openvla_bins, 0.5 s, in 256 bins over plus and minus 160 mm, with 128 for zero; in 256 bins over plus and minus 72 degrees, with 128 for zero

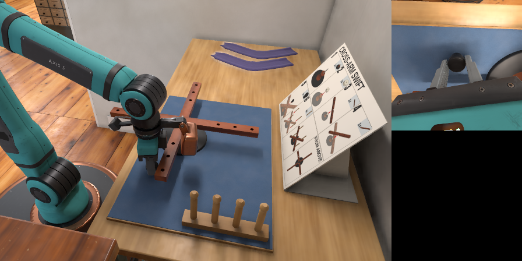R -121 96 770, -2 77 64, -6 -64 76, 34. Camera 609, 2 -77 -64

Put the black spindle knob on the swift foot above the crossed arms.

135 75 97 129 108 111 57
